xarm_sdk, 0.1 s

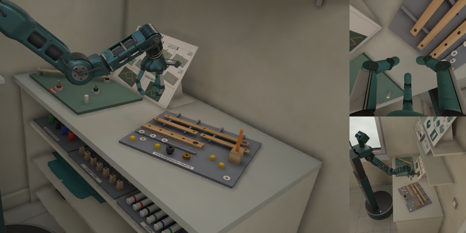R 449 -401 897, 0 1 -100, -99 12 0, 44, tips 0 -30 152, 27 15 153, -26 15 153. Base. Camera -748 -718 1393, 89 16 -43, 23 -97 12
arm.set_servo_cartesian([449.1, -400.7, 897.1, -179.9, 0.7, -96.9])
arm.set_gripper_position(254)
arm.move_thumb(0.0, -30.3, 152.3)
arm.move_index(26.6, 15.3, 152.7)
arm.move_middle(-26.2, 15.1, 152.8)
base.move(0.0, 0.0, 0.0)

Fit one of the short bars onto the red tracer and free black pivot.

arm.set_servo_cartesian([424.0, -447.9, 890.9, -180.2, 0.3, -100.4])
arm.set_gripper_position(251)
arm.move_thumb(0.0, -30.2, 152.3)
arm.move_index(25.8, 14.9, 152.6)
arm.move_middle(-25.9, 15.4, 152.8)
base.move(-0.2, 0.0, 0.0)
